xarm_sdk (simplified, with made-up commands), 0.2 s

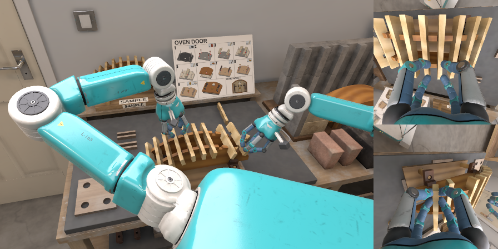R 392 116 983, -24 50 -84, 32 85 42, 13, tips 0 -13 121, 13 0 122, 0 13 123, -15 0 122. L 351 346 1031, 12 -19 -97, -96 24 -17, 32, tips 0 22 123, 22 0 123, 0 -23 123, -23 0 123. Base. Camera -212 160 1551, 74 20 -64, 28 -96 3
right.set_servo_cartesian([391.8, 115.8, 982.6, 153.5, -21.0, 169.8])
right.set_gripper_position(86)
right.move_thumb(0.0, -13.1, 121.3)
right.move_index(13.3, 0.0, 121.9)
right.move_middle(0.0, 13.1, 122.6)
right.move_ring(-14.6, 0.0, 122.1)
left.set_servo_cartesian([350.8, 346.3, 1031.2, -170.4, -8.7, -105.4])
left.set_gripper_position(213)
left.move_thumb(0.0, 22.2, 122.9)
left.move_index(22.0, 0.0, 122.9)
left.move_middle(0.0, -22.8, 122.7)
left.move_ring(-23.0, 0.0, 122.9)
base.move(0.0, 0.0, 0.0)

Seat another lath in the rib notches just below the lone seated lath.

right.set_servo_cartesian([388.8, 120.8, 973.6, 152.6, -21.0, 170.0])
right.set_gripper_position(0)
right.move_thumb(0.0, 12.9, 101.3)
right.move_index(-23.8, 0.0, 87.7)
right.move_middle(0.0, -24.7, 86.3)
right.move_ring(23.2, 0.0, 87.8)
left.set_servo_cartesian([350.9, 346.5, 1031.1, -170.4, -8.7, -105.4])
left.set_gripper_position(215)
left.move_thumb(0.0, 22.5, 123.0)
left.move_index(22.4, 0.0, 123.0)
left.move_middle(0.0, -22.9, 122.7)
left.move_ring(-23.2, 0.0, 122.8)
